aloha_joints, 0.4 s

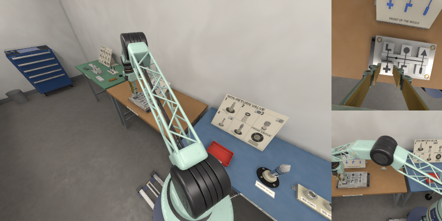R joints 22 63 58 0 60 -112, 975 -386 120, -2 0 -100, -100 0 2, 47. Torso joints 225. Camera 36 148 819, 49 -54 -69, -74 -67 0
[0.385, 1.106, 1.009, -0.008, 1.045, -1.954, 0.27, 0.225]

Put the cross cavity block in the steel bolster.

[0.387, 1.104, 1.028, -0.001, 1.008, -1.959, 0.21, 0.225]
